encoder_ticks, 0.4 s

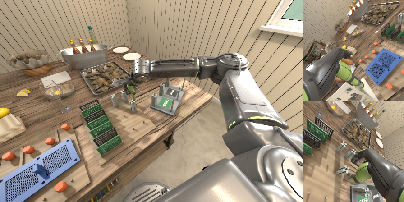R joints 97 40 -97 105 62 -65 59, 541 -119 148, 1 -2 -100, 97 23 1, 42, tips 15 19 124, 24 75 125, 6 75 125, -10 40 66, -22 40 59. L joints 111 93 -69 118 -87 93 -154, 354 414 323, 0 -1 -100, -100 0 0, 96, tips 15 12 123, 21 -106 124, 4 -106 125, -13 -107 122, -28 -104 102. Torso joints 335. Base. Camera 95 -32 546, 64 -30 -71, -42 -91 0
3147,2508,948,3241,2753,1309,2715,42,15,19,124,24,75,125,6,75,125,-10,40,66,-22,40,59,3306,3104,1259,3393,1056,3105,293,96,15,12,123,21,-106,124,4,-106,125,-13,-107,122,-28,-104,102,335,0,0,2048

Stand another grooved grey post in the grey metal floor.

3141,2505,947,3241,2744,1312,2723,42,15,18,124,24,75,125,7,75,125,-10,40,66,-21,39,59,3306,3104,1259,3393,1056,3104,293,96,15,12,123,21,-106,124,4,-106,125,-13,-107,122,-28,-104,102,335,0,0,2048
